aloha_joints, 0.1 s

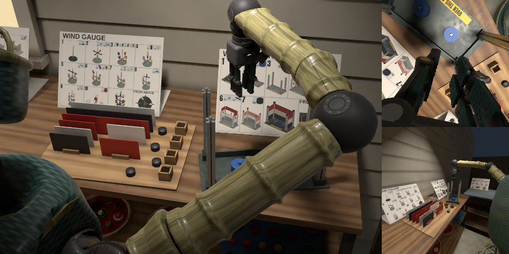R joints 128 41 66 95 117 91 -4, 754 -207 314, 1 0 -100, -79 61 -1, 26. Torso joints 515. Base. Camera -322 -611 1040, 70 38 -61, 45 -89 -3
[2.226, 0.719, 1.158, 1.654, 2.041, 1.582, -0.073, 0.23, 0.515, 0.000, 0.000, 0.000]

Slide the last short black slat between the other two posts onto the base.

[2.217, 0.669, 1.204, 1.679, 2.068, 1.582, -0.072, 0.23, 0.516, 0.000, 0.000, 0.000]
